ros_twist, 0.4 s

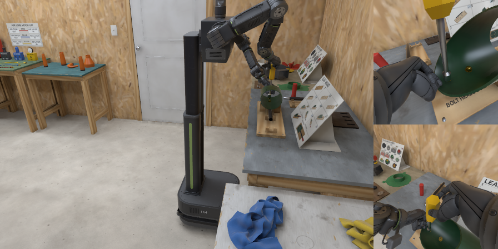R 377 132 1151, -12 52 -85, 98 21 0, 11, tips 12 25 104, 13 60 104, 5 38 52, -9 36 47, -19 36 42. L 379 158 948, 1 -50 -86, -100 3 -3, 0, tips 17 -37 68, 16 -32 101, 5 -36 63, -9 -34 55, -19 -32 50. Base. Camera 270 -1672 1595, -23 87 -43, 97 24 -3

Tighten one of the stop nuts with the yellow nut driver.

right_twist: {linear: {x: 0.001, y: 0.000, z: 0.000}, angular: {x: 0.00, y: 0.00, z: -0.08}}
right_gripper: {position: 0.000}
right_thumb: {thumb_x: 0.000, thumb_y: 0.000, thumb_z: 0.000}
right_index: {index_x: 0.000, index_y: 0.000, index_z: 0.000}
right_middle: {middle_x: 0.000, middle_y: 0.000, middle_z: 0.000}
right_ring: {ring_x: 0.000, ring_y: 0.000, ring_z: 0.000}
right_little: {little_x: 0.000, little_y: 0.000, little_z: 0.000}
left_twist: {linear: {x: 0.000, y: 0.000, z: 0.000}, angular: {x: 0.00, y: 0.00, z: 0.00}}
left_gripper: {position: 0.000}
left_thumb: {thumb_x: 0.000, thumb_y: 0.000, thumb_z: 0.000}
left_index: {index_x: 0.000, index_y: 0.000, index_z: 0.000}
left_middle: {middle_x: 0.000, middle_y: 0.000, middle_z: 0.000}
left_ring: {ring_x: 0.000, ring_y: 0.000, ring_z: 0.000}
left_little: {little_x: 0.000, little_y: 0.000, little_z: 0.000}
cmd_vel: {linear: {x: 0.000, y: 0.000}, angular: {z: 0.000}}
